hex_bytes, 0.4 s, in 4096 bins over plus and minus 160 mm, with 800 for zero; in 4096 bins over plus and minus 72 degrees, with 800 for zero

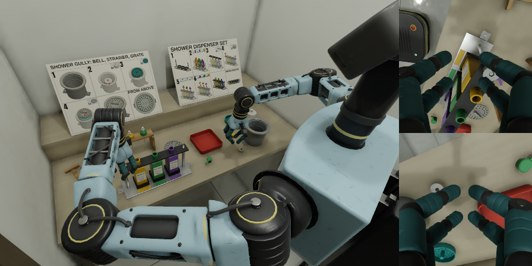R 199 668 720, 0 100 0, -99 0 -16, 8, tips 19 -13 129, 19 11 128, -19 11 129, -19 -11 128. L -227 603 469, -1 100 0, -80 -1 60, 31, tips 18 23 131, 19 -24 131, -19 -25 131, -19 25 131. Base. Camera 778, 4 66 75, 100 -6 0

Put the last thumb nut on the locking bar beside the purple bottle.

71F6549E27FF80696EDB98008047FF8008048048008018048007FC80484B72A8377FC802781B89800800800800800800800800800800800800800800800
